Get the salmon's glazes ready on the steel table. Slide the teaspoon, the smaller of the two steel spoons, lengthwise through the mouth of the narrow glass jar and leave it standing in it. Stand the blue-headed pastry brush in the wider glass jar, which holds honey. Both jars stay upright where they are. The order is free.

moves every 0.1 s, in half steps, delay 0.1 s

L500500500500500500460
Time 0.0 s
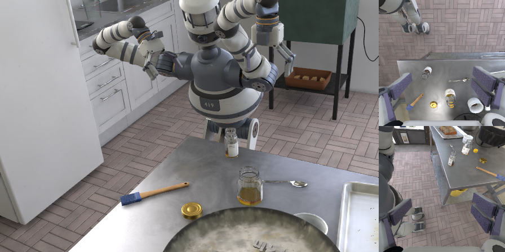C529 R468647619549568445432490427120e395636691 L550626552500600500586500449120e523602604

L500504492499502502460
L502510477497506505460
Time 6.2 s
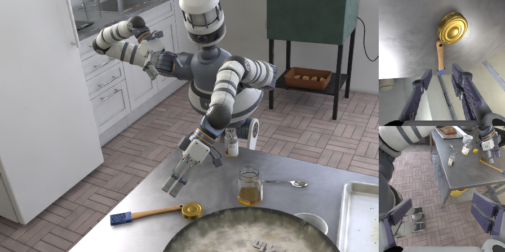C529 R468647619549568445432490427120e395636691 L471677484436568464516466407045e526632569

L475534484
L477536483500500502487
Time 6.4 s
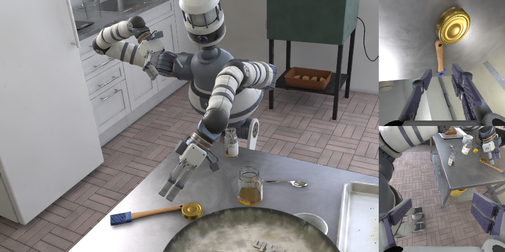C529 R468647619549568445432490427120e395636691 L469679483436568464516466407045e526634568

L482536486
L487532489
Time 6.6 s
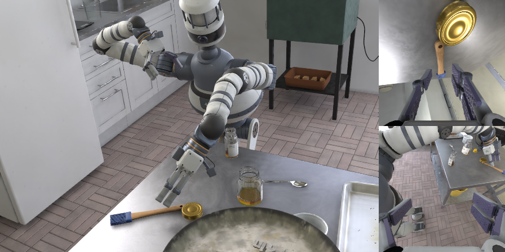C529 R468647619549568445432490427120e395636691 L467682481436568464516466407045e525640566

L492526494
L497518497
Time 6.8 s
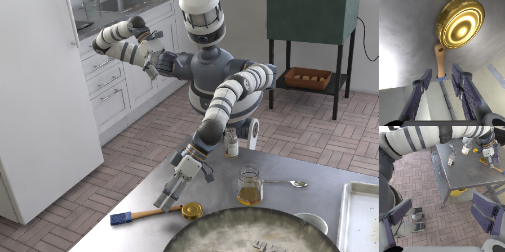C529 R468647619549568445432490427120e395636691 L465686480436568464516466407040e525645564

L500510500
hold
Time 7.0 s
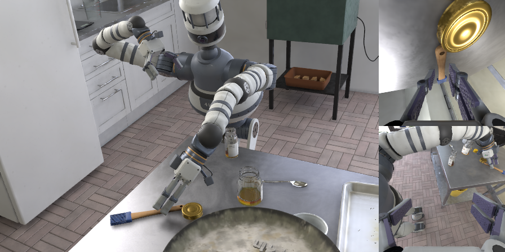C529 R468647619549568445432490427120e395636691 L465687480436568464517466407031e526646564

hold
L500508498500500498481
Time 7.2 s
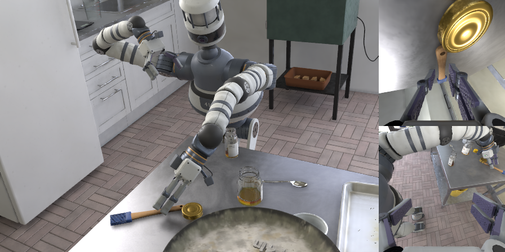C529 R468647619549568445432490427120e395636691 L465687480435567464517466407031e525645564

hold
hold
hold
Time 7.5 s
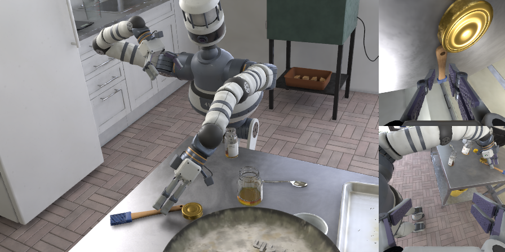C529 R468647619549568445432490427120e395636691 L465687480435567464517466407031e525646564

hold
hold
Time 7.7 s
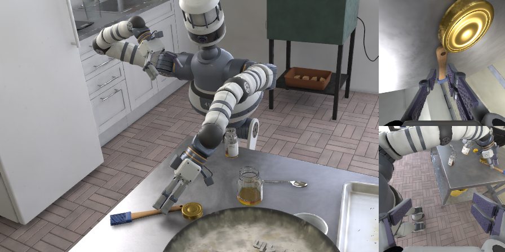C529 R468647619549568445432490427120e395636691 L465688480436567464517466407017e525646564

hold
hold
L503496503
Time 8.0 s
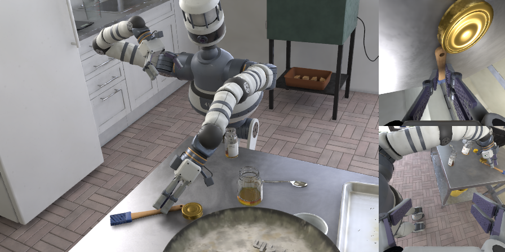C529 R468647619549568445432490427120e395636691 L465688480436567464517466407015e525646564

L506484509500500498500
L513464517495504495500
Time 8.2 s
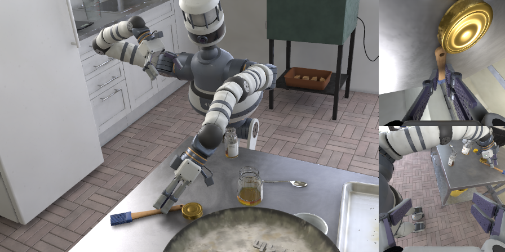C529 R468647619549568445432490427120e395636691 L465688480436568464517466407015e525645564

L522444523489508490500e492428535
L535428524481514482500
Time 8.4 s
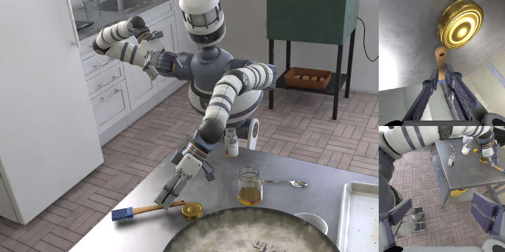C529 R468647619549568445432490427120e395636691 L467683482436567463515463408015e525640566

L545418524473522474500
L555414521467528467500
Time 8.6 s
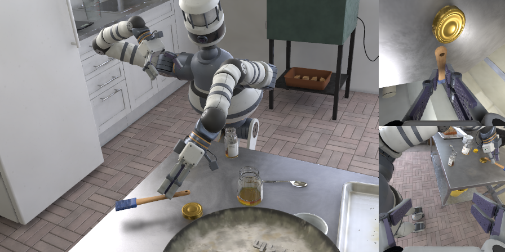C529 R468647619549568445432490427120e395636691 L472674485440569460504453412015e525627572

L562414515464530464500
L565416511463532460500
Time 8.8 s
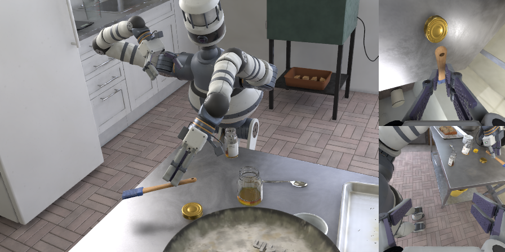C529 R468647619549568445432490427120e395636691 L476668486442570458494445417015e525624574

L565418506465534457500
L565424504466534457500
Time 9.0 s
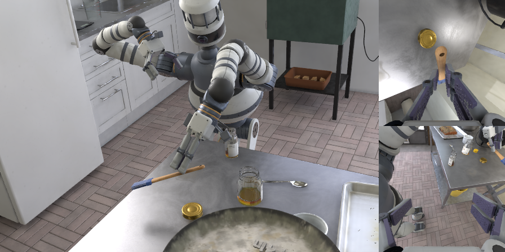C529 R468647619549568445432490427120e395636691 L482659487447572455477437426015e527618578

L568424501466534457500
L568428499468534456500e516478515
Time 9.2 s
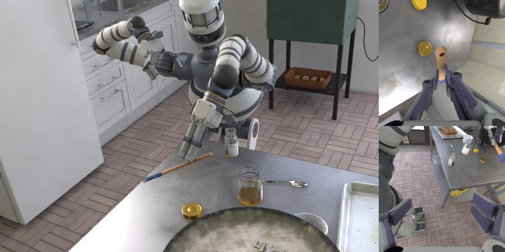C529 R468647619549568445432490427120e395636691 L489652487453574453459434437015e529614580

L568432499470536456500e515482509
L567438497472536453500e517486504
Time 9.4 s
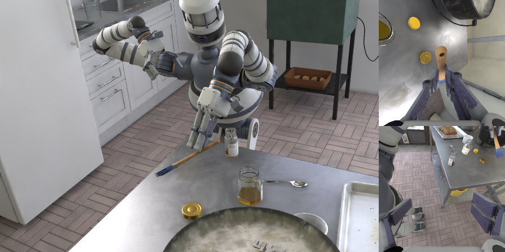C529 R468647619549568445432490427120e395636691 L496645487458575450443435450015e531612582

L567438496471536452500
L566444494473536451500
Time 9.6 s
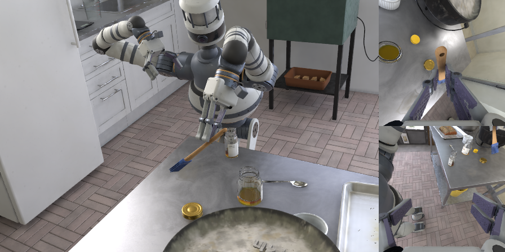C529 R468647619549568445432490427120e395636691 L502639487463577447427441465015e533610583

L566444494475538451500
L566450494477538450500
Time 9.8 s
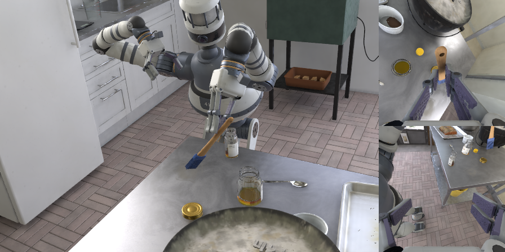C529 R468647619549568445432490427120e395636691 L509633487469577445415452480015e535609582

L562460493480538452500
L554472493484534454500e538500488
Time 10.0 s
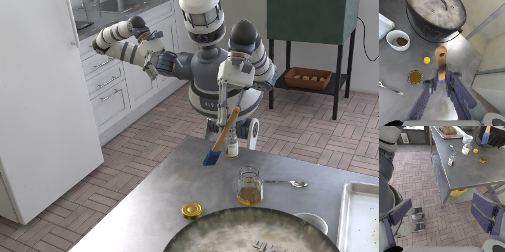C529 R468647619549568445432490427120e395636691 L517627486476578442405470499015e539609581

L546482495487530458500e558498485
L538488495489526464500e564496490
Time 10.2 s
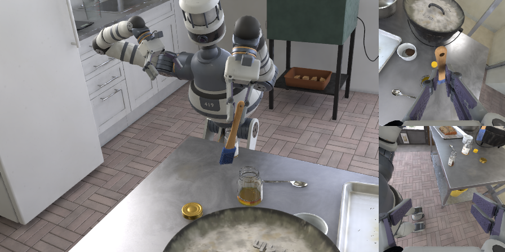C529 R468647619549568445432490427120e395636691 L520626485481578441402481508015e541609580

L530494495490522469500e556498494
L520502497493514481500e541494500
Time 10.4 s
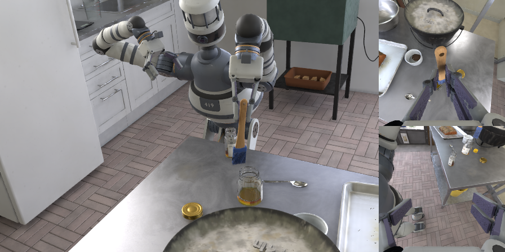C529 R468647619549568445432490427120e395636691 L525625485485578439402496519015e550609579

L510514498496508491500
L504514499499504496500
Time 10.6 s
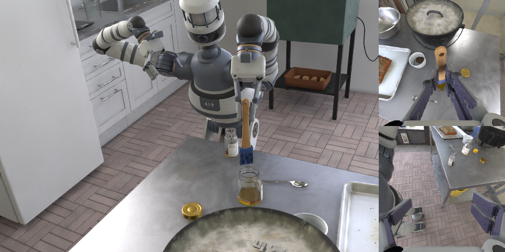C529 R468647619549568445432490427120e395636691 L526626485487578439402500522015e553608579

hold
hold
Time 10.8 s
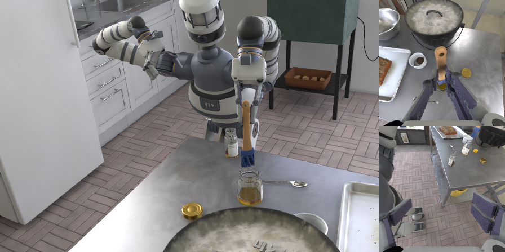C529 R468647619549568445432490427120e395636691 L526627485487578439403501523015e553607579

hold
L507518502502498500500e532504496
L507522504500500500500e560508491
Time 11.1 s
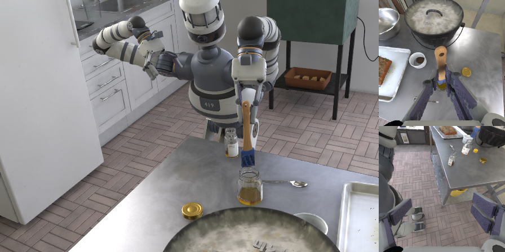C529 R468647619549568445432490427120e395636691 L526627485487578439403501522015e555608579

L505518505496500501500e564510490
L503510503e548512492
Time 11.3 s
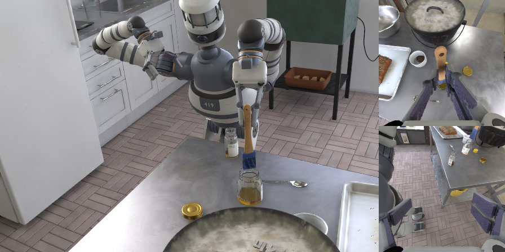C529 R468647619549568445432490427120e395636691 L527630485487578439402501522015e562609578

L501518504e535512493
L500520502500502502500e528510495
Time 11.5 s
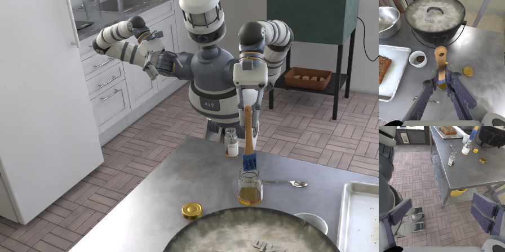C529 R468647619549568445432490427120e395636691 L527631485487577438402501522015e565610577

L501528504e528510495
L501532504e530512495
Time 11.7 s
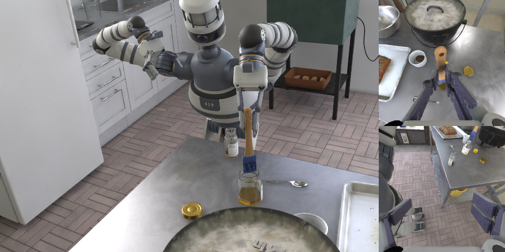C529 R468647619549568445432490427120e395636691 L527633486487577438402501522015e567610577

L501540504500500500500e532514494
L501546506e532516494
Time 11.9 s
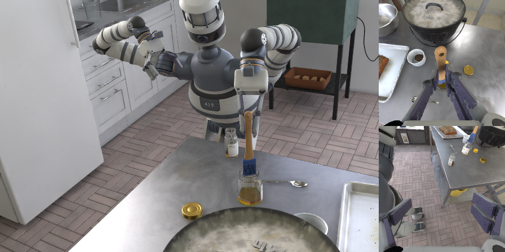C529 R468647619549568445432490427120e395636691 L527636486486577438403501523015e570611577

L501550506e532518494
L501546506e530518495
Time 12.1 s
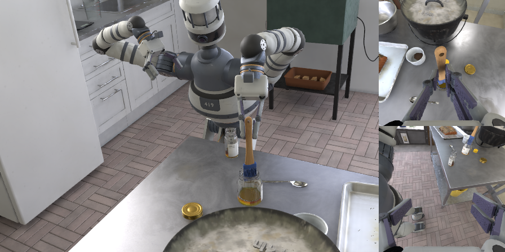C529 R468647619549568445432490427120e395636691 L527641486487577438403501522015e573613576

L501544504e527520491
L501542504e522522490
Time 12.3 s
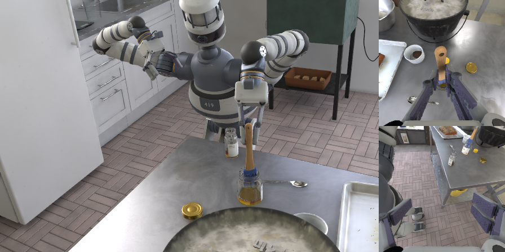C529 R468647619549568445432490427120e395636691 L528645487486577438403501522015e576615575

L500536502e518520491
L500528502e515518492
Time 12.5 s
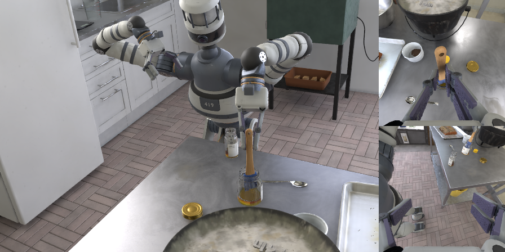C529 R468647619549568445432490427120e395636691 L528650487486577438403501522015e578617574

L500518502e511512493
L500516502500500500529e509512494
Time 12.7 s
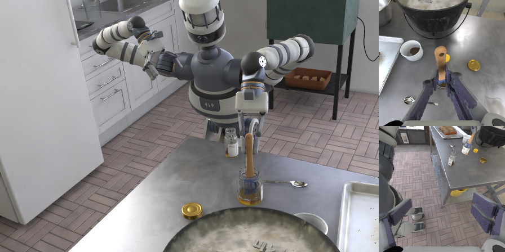C529 R468647619549568445432490427120e395636691 L528652487486577438403501522015e580618574

Le505508497
L500502500
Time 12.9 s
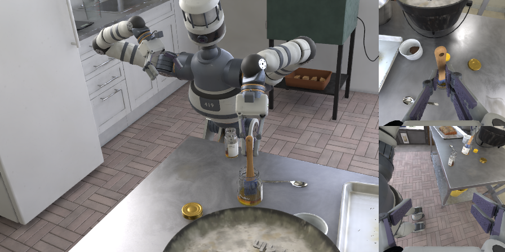C529 R468647619549568445432490427120e395636691 L528654488486577438403501522015e580620573

hold
hold
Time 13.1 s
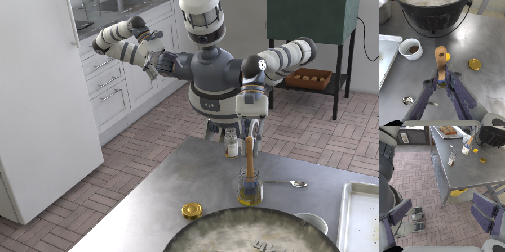C529 R468647619549568445432490427120e395636691 L528654488486577438403501522016e581620573

hold
hold
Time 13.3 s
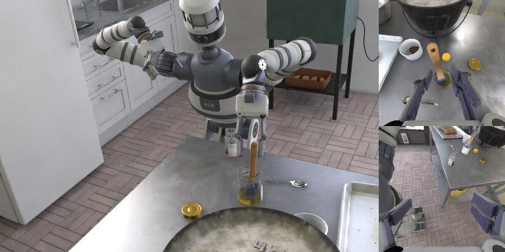C529 R468647619549568445432490427120e395636691 L528654488486577438403501522045e581620573

hold
L502488510e508502500
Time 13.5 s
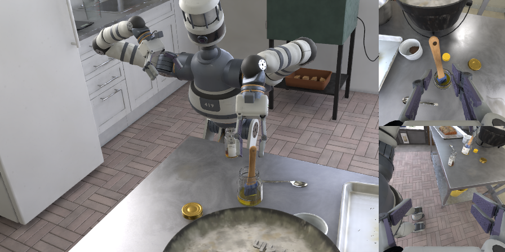C529 R468647619549568445432490427120e395636691 L528654488486577438403501522045e581620573

L504474524e517504502
L508454541e524506506
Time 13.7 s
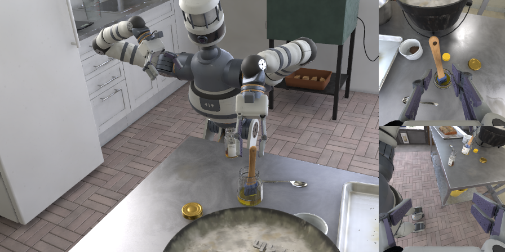C529 R468647619549568445432490427120e395636691 L528654488486577438403501523045e581620573

L513446552500494502500e529510507
L527452557501476512500e536520505
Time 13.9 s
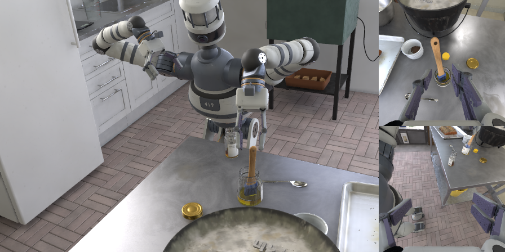C529 R468647619549568445432490427120e395636691 L529649492486577438403501523045e584621573

L543472555504456524510e542530502
L554508544503444530500e547546497
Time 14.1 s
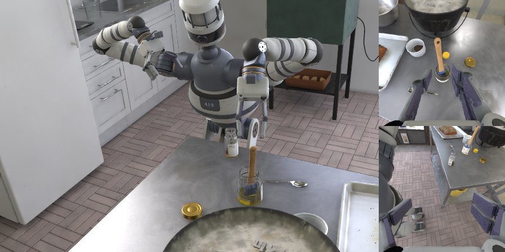C529 R468647619549568445432490427120e395636691 L531644498487576436401498517045e588622574

L562534534502438532500e548560494
L564552523500438533500e548570494
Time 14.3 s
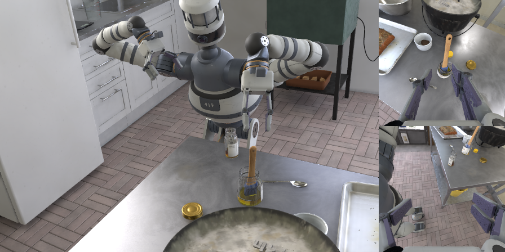C529 R468647619549568445432490427120e395636691 L536644502491576435401487498048e592627574

L566564518500440533500e547576497
L567568512498442533500
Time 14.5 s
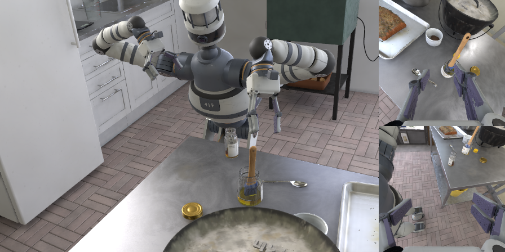C529 R468647619549568445432490427120e395637691 L542648505496575434405476478055e597634574

L566576508496442532500
L560576501495448530500
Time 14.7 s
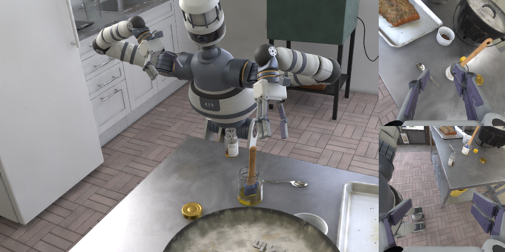C529 R468647619549568445432490427120e395636691 L550657506502574432418462457055e605643575

L551572498495454528500
L540562494496462524500
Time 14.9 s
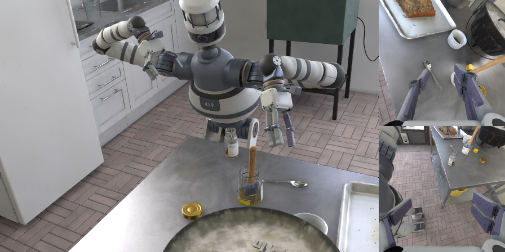C529 R468647619549568445432490427120e395636691 L556664506506572431431453444055e608648577

L529552491496470517500
L518538489499482511500
